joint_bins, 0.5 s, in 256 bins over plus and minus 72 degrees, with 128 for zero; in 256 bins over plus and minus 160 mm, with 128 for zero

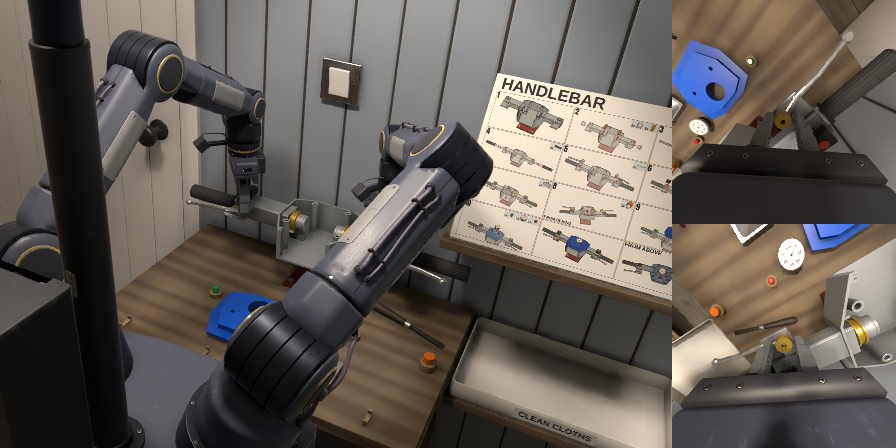R joints 8 51 27 71 -43 72 -127, 585 -169 177, 0 0 -100, 42 91 0, 31. L joints -23 52 -30 70 4 63 130, 588 164 176, 0 0 -100, 78 63 0, 31. Torso joints 561. Base. Camera -473 -458 850, 81 31 -50, 40 -91 9

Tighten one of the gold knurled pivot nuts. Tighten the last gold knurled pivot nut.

128 128 129 128 128 129 123 0 128 128 127 128 129 129 132 1 128 128 128 128
